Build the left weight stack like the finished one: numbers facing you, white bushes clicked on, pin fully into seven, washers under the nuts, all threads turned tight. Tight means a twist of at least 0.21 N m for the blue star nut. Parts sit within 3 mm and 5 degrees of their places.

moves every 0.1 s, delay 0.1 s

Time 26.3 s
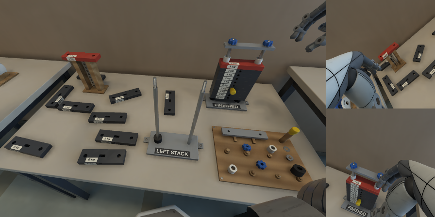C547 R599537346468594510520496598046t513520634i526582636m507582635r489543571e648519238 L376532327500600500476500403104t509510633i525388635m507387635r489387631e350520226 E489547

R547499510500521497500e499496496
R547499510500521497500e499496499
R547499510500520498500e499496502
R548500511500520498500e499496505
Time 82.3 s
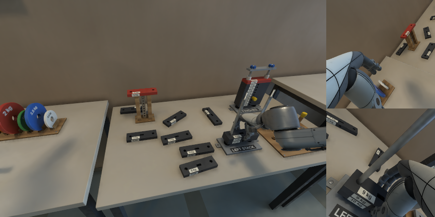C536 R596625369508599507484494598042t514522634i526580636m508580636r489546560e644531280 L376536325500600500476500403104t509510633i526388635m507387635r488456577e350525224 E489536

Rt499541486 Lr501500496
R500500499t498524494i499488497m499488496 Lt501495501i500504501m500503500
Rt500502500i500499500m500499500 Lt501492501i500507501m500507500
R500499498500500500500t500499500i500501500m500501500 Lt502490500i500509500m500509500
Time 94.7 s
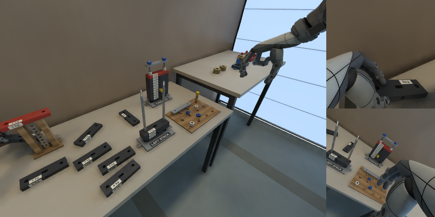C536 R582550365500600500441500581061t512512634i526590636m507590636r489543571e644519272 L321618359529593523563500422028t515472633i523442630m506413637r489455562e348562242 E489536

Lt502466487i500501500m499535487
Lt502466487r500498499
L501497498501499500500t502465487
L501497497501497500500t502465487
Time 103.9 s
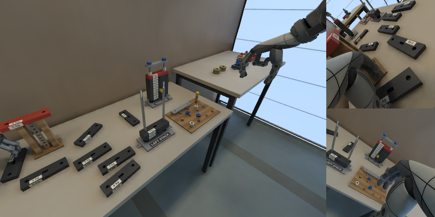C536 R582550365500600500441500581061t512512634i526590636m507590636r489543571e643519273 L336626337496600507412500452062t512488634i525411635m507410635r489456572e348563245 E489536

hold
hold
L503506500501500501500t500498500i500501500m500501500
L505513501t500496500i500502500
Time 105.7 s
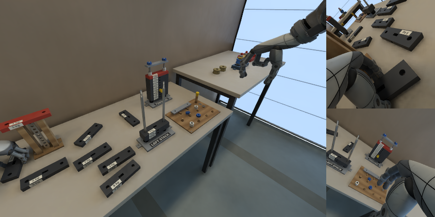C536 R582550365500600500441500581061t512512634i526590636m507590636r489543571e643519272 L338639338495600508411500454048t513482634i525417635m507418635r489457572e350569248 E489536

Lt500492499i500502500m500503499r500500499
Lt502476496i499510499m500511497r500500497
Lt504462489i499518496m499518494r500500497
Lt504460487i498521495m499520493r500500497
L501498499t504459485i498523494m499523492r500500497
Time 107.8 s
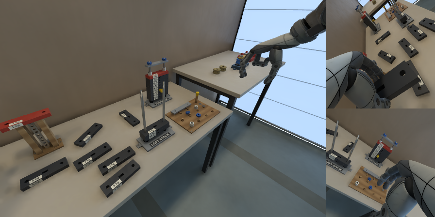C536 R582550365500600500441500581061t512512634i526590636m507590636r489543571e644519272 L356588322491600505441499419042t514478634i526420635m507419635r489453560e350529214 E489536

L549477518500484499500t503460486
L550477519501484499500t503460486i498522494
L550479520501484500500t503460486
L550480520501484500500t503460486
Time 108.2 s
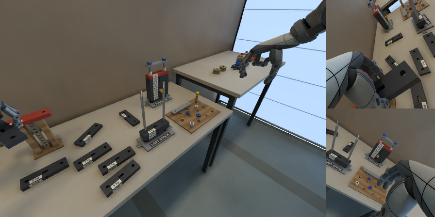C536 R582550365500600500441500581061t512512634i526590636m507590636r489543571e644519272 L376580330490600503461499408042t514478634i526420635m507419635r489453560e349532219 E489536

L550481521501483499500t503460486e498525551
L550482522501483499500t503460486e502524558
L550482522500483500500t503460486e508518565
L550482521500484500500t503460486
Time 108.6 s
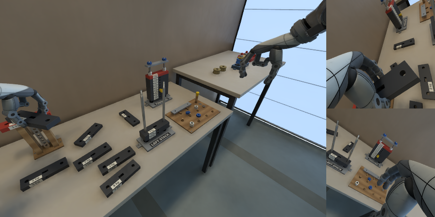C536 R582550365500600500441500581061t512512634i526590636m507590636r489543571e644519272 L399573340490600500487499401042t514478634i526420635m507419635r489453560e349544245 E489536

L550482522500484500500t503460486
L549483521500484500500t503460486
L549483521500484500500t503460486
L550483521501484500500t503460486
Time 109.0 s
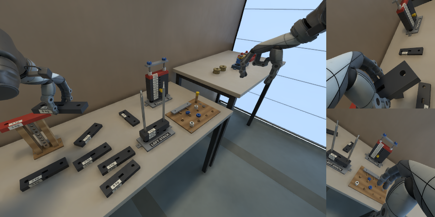C536 R582550365500600500441500581061t512512634i526590636m507590636r489543571e643519272 L417568348491600498508498400042t514478634i526420635m507419635r489453560e356546266 E489536

L550483521501485500500t503460486e540478553
L550484521500485501500t503460486e541460543
L548484521500485501500t503460486e545451536
L549484520500486500500t502460486e549450531
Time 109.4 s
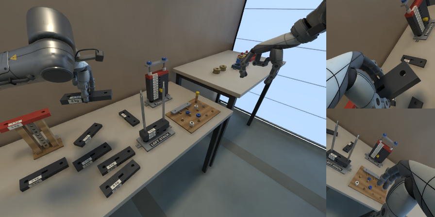C536 R582550365500600500441500581061t512512634i526590636m507590636r489543571e643519272 L437563358490599495530498405042t514478634i526420635m507419635r489453560e372537289 E489536

L548485521501487499500t502460486e552454527
L548485521501487499500t502460486e556459524
L548486521501488500500t502460486e559466522
L549487521501489500500t502460486e562469518
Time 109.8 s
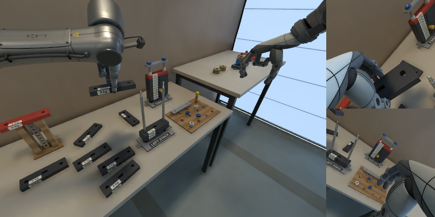C536 R582550365500600500441500581061t512512634i526590636m507590636r489543571e643519272 L458559367491599493548498412042t514478634i526420635m507419635r489453560e394518301 E489536

L549489521501489500500t502460486e563479517
L548490520501490499500t502460486e563492518
L546495518501492499500t502460486e561495514
L541499516501493499500t502460486e558494508
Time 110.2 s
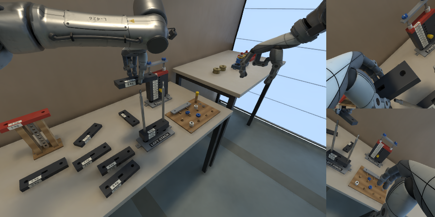C536 R582550365500600500441500581061t512512634i526590636m507590636r489543571e643519272 L478556376492599492561498421042t514478634i526420635m507419635r489453560e419509308 E489536

L531501511501495500500t502460486e545499505
L520501507501497500500t502460486e530504504
L508501503t502460486e514505503
Lt502460486m499522492e505503502
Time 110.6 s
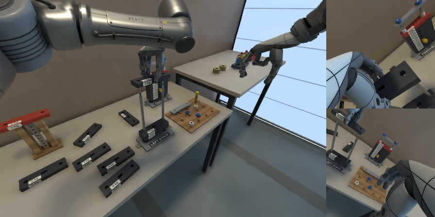C536 R581550364500600500441500581061t512512634i526590636m507590636r489543571e642519272 L490558381492599492566499425042t514478634i526420635m507419635r489453560e437508311 E489536

Lt502460486
Lt502460486
Lt502460486
Lt502460486
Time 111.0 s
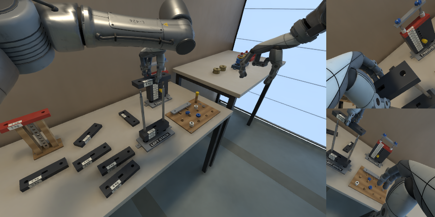C536 R581551364500600500441500581061t512512634i526590636m507590636r489543571e643519272 L490559381493599493566499425042t514478634i526420635m507419635r489453560e438509311 E489536

L499495497t502460486
L498495497t502460486
Lt502460486
Lt502460486
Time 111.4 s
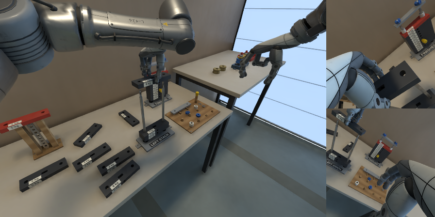C536 R581551365500600500441500581061t512512634i526590636m507590636r489543571e643519272 L490559381493599493566499425042t514478634i526420635m507419635r489453560e438508311 E489536

Lt502460486
Lt502460486
L499498498501499500500t502460486
L499503498503498500500t502460486
L499508498504498501500t502460486
L499512498504498501500t502460486
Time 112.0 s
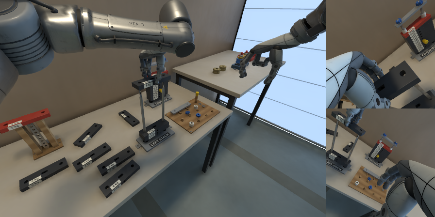C536 R581551365500600500441500581061t512512634i526590636m507590636r489543571e643519272 L490560381493600495567501426042t514478634i526420635m507419635r489453560e438509311 E489536

L499514498t502460486
L499516498t502460486
L499516498t502460486e502509504
L499517497t502460486e502509504
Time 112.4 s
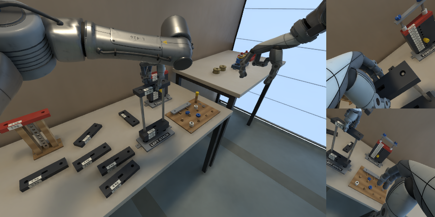C536 R581551365500600500441500581061t512512634i526590636m507590636r489543571e643519272 L490569381492600497568504427042t514478634i526420635m507419635r489453560e437513313 E489536

L499521497t502460486e502512505
L499528498t502460486e502516506
L500536498t502460486e502522508
L499542498t502460486e502526509
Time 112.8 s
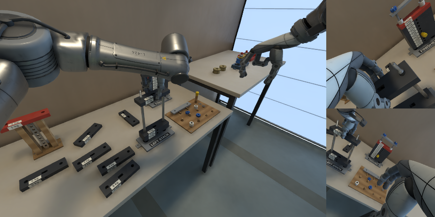C536 R581550365500600500441500581061t512512634i526590636m507590636r489543571e643519272 L490582381492600497568504427042t514478634i526420635m507419636r489453560e436519315 E489536

L499544498t502460486e504527509
L499545498t502460486e504528508
L500544498t502460486e504528507
L499545498t502460486e505530507
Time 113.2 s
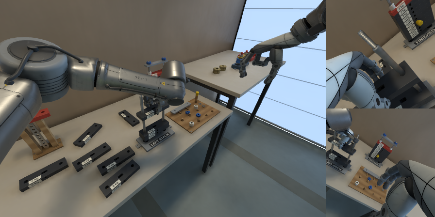C536 R581550365500600500441500581061t512512634i526590636m507590636r489543571e643519272 L490602381492600497568504427042t514478634i526420635m507419636r489453560e437530318 E489536

L499540498t502460486e506529506
L499534498t502460486e505524504
L500524498t502460486e506518503
L500516498t502460486e505513502
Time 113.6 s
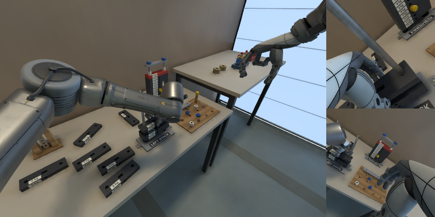C536 R581550364500600500441500581061t512512634i526590636m507590636r489543571e643519271 L490617381492600497568504427042t514478634i526420635m507419636r489453560e438538320 E489536

L499508498t501460486e503508501
L499501498t501460486i497522494e504504501
Lt501460486e502500500
Lt501460486
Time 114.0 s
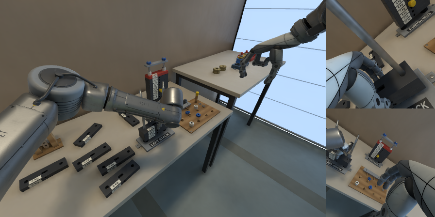C536 R581550365500600500441500581061t512512634i526590636m507590636r489543571e643519272 L490621381492600498568504427042t514478634i525420635m507419635r489453560e438542320 E489536

Lt501460486
L499500498500500500500t500479495i499511498m500512497
Lt500499500i501500500m500501500
L499499498t500501500i500499500m500499500
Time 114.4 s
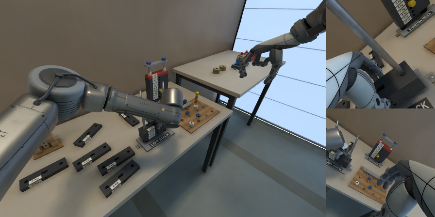C536 R581551365500600500441500581061t512512634i526590636m507590636r489543571e643519272 L490622381491600498568504427043t514479634i525420635m507419636r489453560e438542320 E489536

hold
Li499500500m500500499
Lt500500499i500499500m500499500
Lt499504500i500495500m500496500
Lt499509500i500491500m500492500r500502505
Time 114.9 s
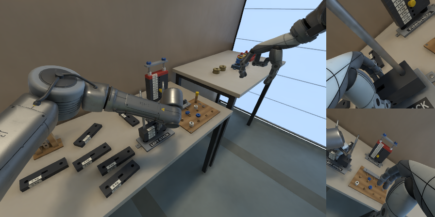C536 R581551365500600500441500581061t512512634i526590636m507590636r489543571e643519272 L490622381491600498568504427050t513482634i525416635m507416636r489453560e438542320 E489536

Li500492500m499492500
Lt499504500i500497500m499497500r500501506
Li500501500m500501500r500501506
Lt500499500r500501505
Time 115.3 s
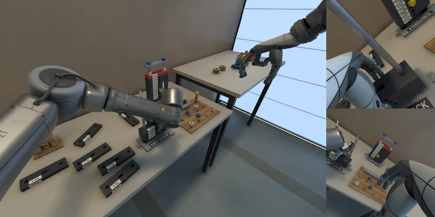C536 R581551365500600500441500581061t512512634i526590636m507590636r489543571e643519272 L490622381491600497568504427063t512489634i525409636m507409636r489455568e438542321 E489536

hold
Lr500501502
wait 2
L499494499
L499487499
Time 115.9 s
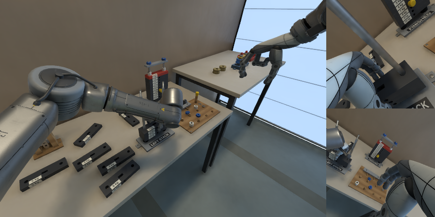C536 R581551365500600500441500581061t512512634i526590636m507590636r489543571e643519272 L490622381491600497568504427062t512488634i525410636m507410636r489457571e438542321 E489536

L499479499
L499474499
L500466499500499500500
L500456499500497500500e504475496
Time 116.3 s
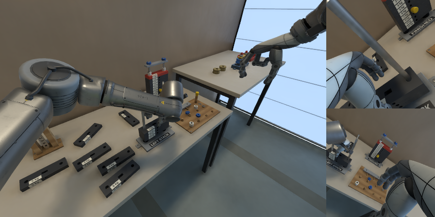C536 R581551365500600500441500581061t512512634i526590636m507590636r489543571e643519272 L490611381492600498569504427062t512488634i525410636m507410636r489457571e437536320 E489536

L499448498500496500500e504470494
L499443498500496500500e505469493
L498442499499495500500e506473493
L495442500499494500500e506473492
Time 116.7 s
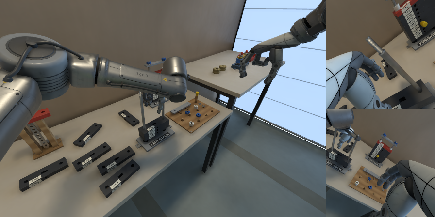C536 R581550365500600500441500581061t512512634i526590636m507590636r489543571e643519272 L490591381492600497572504431062t512488634i525410636m507410636r489457571e437526318 E489536

L485450503499494499500e499478493
L470463507500494500500e488485494
L456483510500494500500e478495496
L449505511499493500500e474506499
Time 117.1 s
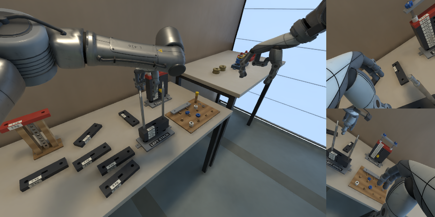C536 R581551365500600500441500581061t512512634i526590636m507590636r489543571e642519272 L482573384493600496578503438062t512488634i525410636m507410636r489457571e435516314 E489536

L448520511499493499500e473513501
L449524511500493500500
L450525511500493500500
L450525510500493500500
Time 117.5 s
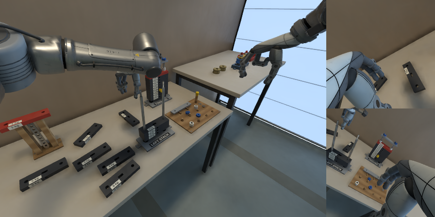C536 R581550365500600500441500581061t512512634i526590636m507590636r489543571e643519272 L461581389494600494584502446062t512488634i525410636m507410636r489457571e423519314 E489536

L450526509500493500500
L451528507500493500500e479518498
L451529503500494499500e477517497
L452531499500494499500e476518496
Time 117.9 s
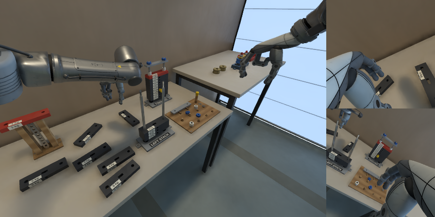C536 R582550365500600500441500581061t512512634i526590636m507590636r489543571e643519272 L438594393496600492589500455062t512488634i525410636m507410636r489457571e410528313 E489536

L453532495500494500500e476519495
L455534491501494500500e476519494
L457535487501494500500e475518492
L458535484500495500500
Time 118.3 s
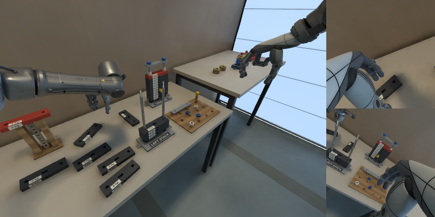C536 R582550365500600500441500581061t512512634i526590636m507590636r489543571e643519272 L419609390497600492593500463062t512488634i525410636m507410636r489457571e399535309 E489536

L460534484500496500500
L461533485500496500500
L468527487500497499500
L477520490500498499500
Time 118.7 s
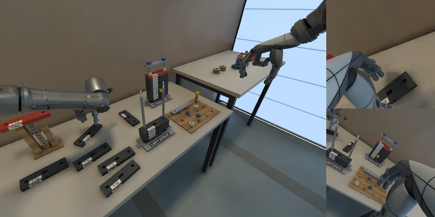C536 R582550365500600500441500581061t512512634i526590636m507590636r489543571e643519272 L405621385497600492595500468062t512488634i525410636m507410636r489457571e391541306 E489536

L486511494500499500500
L494504497
L498500498
hold
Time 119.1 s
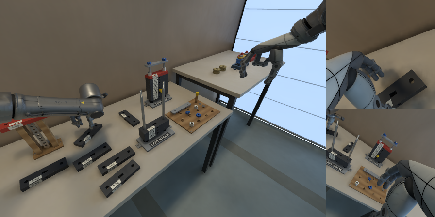C536 R582550365500600500441500581061t512512634i526590636m507590636r489543571e643519272 L401626383498600492595499469062t512488634i525410636m507410636r489457571e387544303 E489536

hold
hold
hold
L499499500
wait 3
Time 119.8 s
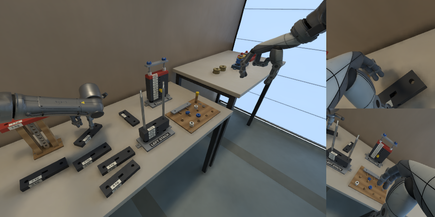C536 R582550365500600500441500581061t512512634i526590636m507590636r489543571e643519272 L400625383498600492595500469062t512488634i525410636m507410636r489457571e387544303 E489536

L500507499t500499500m500501500e504504503
L500516499t500492500i500504500m500504499r500500499e505509504
L500524500t500499500i500501500m500502500r500499500e507515506
L500526500t500495500i500503500m500503500
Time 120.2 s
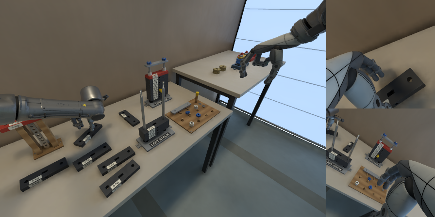C536 R582550365500600500441500581061t512512634i526590636m507590636r489543571e643519272 L400631383498600491595499469055t513484634i525413636m507413635r489457571e388547305 E489536

L500523499t500502500i501500500m500499500
L499518498501500500500i500499500
L500509499i500499500r500501500
hold
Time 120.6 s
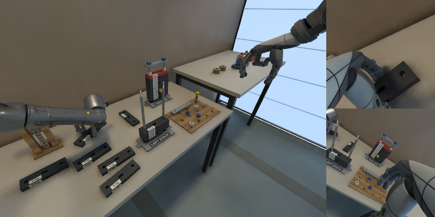C536 R582550365500600500441500581061t512512634i526590636m507590636r489543571e643519272 L401639383498600492595500469057t513485634i526412636m507412635r489456571e389552305 E489536

hold
L499500499
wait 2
Lt501496500i500503500m500503500
Lt501495500i500505500m500505500
L499500499500500500500t501495500
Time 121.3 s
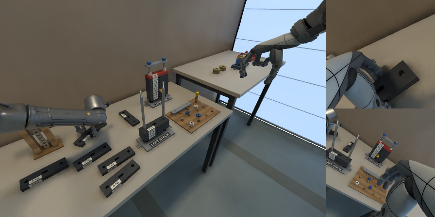C536 R582550365500600500441500581061t512512634i526590636m507590636r489543571e643519272 L401639383498600492595500469054t513484634i526413636m507414635r489457571e389552305 E489536

Lt501496500i500505500m500505500
Lt500501500i500505500m500505500
Li500505500m500501500
Li500506500m500499500
Lt500492499i500504499m500504499
Lt502476496i499511498m499512497r500499497
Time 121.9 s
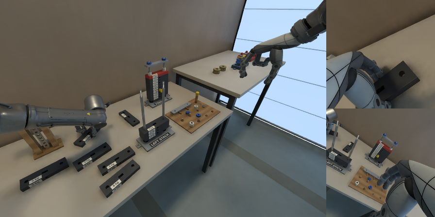C536 R582550365500600500441500581061t512512634i526590636m507590636r489543571e643519272 L400639384497600492595500469047t513482634i526419636m507418635r489457571e389552305 E489536

Lt504462489i498519495m499519494r500500497
L500495498t504459486i498522494m499520493r500500497
L500488498t504459486i498523494m499522493r500500497
L503477499t504460486m499522492r500500497
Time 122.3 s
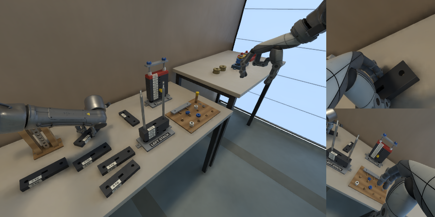C536 R582550365500600500441500581061t512512634i526590636m507590636r489543571e643519272 L401639383497600492595500469042t514478634i526420635m507420635r489457568e389552305 E489536

L509466500500501500500t504460486i497523494r500500497
L517455499500503500500t504460486r500499497e504475501
L523449498500504500500t504460486r500499497e506471501
L527447499500505500500t504460486r500499497e508470501
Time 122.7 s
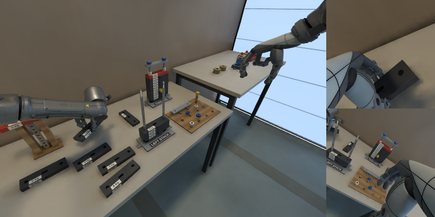C536 R582550364500600500441500581061t512512634i526590636m507590636r489543571e643519271 L407623383497600492594500466042t514479634i526420635m507420635r489456563e389542304 E489536

L529448499500506500500t503460486e510473502
L529447499500507500500t503460486r500499498e510473501
L528448498500507499500t503460486e511474501
L529447498500508499500t503460486r500498499e512474501
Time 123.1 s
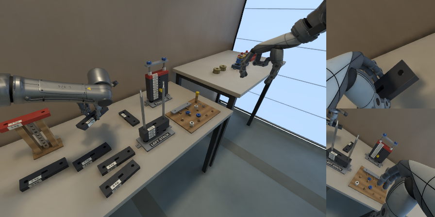C536 R582550365500600500441500581061t512512634i526590636m507590636r489543571e643519271 L417606383496600493591501459042t514479634i526420635m506420635r489455561e392533304 E489536

L529448498500508500500t503460486e514474501
L532450498500509500500t503460486e516476502
L534452498499509500500t503460486e519476502
L537455498499508499500t503460486e522479504
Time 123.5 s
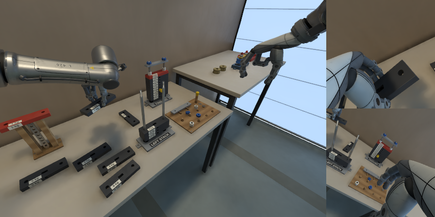C536 R582550365500600500441500581061t512512634i526590636m507590636r489543571e643519271 L432584383496600493584500446042t514479634i526420635m506420635r489453560e398520304 E489536

L539458498500508500500t503460486e523481504
L542461498500509500500t503460486e527483506
L545465497500508500500t503460486e529485506
L548469498500508499500t502460486e532487507
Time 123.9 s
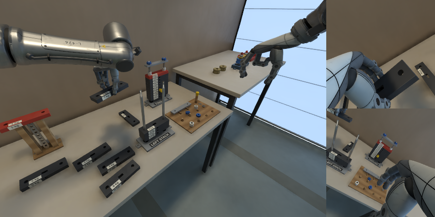C536 R582550365500600500441500581061t512512634i526590636m507590636r489543571e643519272 L450569382495600493577500437042t514479634i526420635m506420635r489453560e408512306 E489536

L550473497500508499500t502460486e535489508
L551477497501507500500t502460486e537492508
L552481497501506500500t502460486e540495508
L552484498500506500500t502460486e542497508
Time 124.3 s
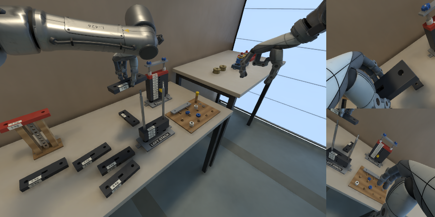C536 R582550365500600500441500581061t512512634i526590636m507590636r489543571e643519272 L468562382494600494571500430042t514479634i526420635m506420635r489453560e418508308 E489536

L549489497500505500500t502460486e541499507
L540492497500504499500t502460486e535501506
L529494497t502460486e527502503
L516495498t502460485e518502502
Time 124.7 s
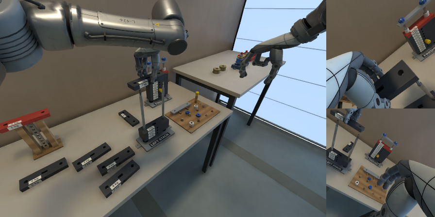C536 R581551365500600500441500581061t512512634i526590636m507590636r489543571e642519272 L487559382494600494566499425042t514479634i526420635m506420635r489453560e433507310 E489536

L506496498501501500500t502460485e509501501
Lt501460485e504501501
Lt501460486
Lt501460486
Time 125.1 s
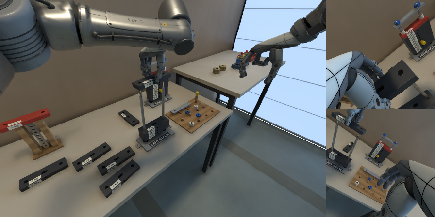C536 R581550365500600500441500581061t512512634i526590636m507590636r489543571e643518272 L491559382494600494566500425042t514478634i526420635m506420635r489453560e437507310 E489536

Lt501460486m500522491
Lt501460486
Lt501460486
L499495497t501460486
Lt501460486
Lt501460486
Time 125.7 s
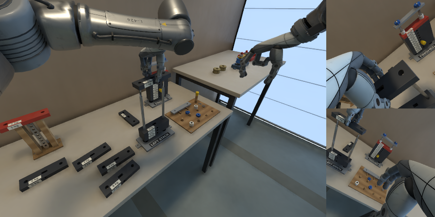C536 R581550365500600500441500581061t512512634i526590636m507590636r489543571e643519272 L491558381494600494566500425042t514479634i526420635m508420635r489453560e437507310 E489536

Lt501460486
L499497498t501460486
L499500498500499503500t501460486
L499504499500499506500t501460486
L500510499500499506500t501460486
L500514498500500504500t501460486
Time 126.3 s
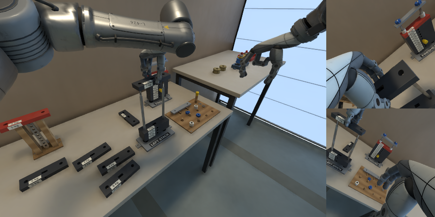C536 R581550365500600500441500581061t512512634i526590636m507590636r489543571e643519272 L490560382490599494566502425042t514479634i526420635m508420635r489453560e439508311 E489536

L499517498t501460486
L498517498t501460486
L498519498t501460486e501511505
L499521498t501460486e502511505
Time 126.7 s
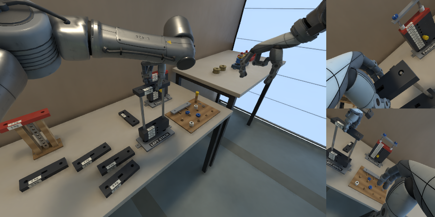C536 R581550365500600500441500581061t512512634i526590636m507590636r489543571e643519272 L490568382487599494566505425042t514479634i526420635m508420635r489453560e440512313 E489536

L500530498t501460486e502516506
L500539498t501460486e502523508
L500545498t501460486e502527509
L499548498t501460486e502529509
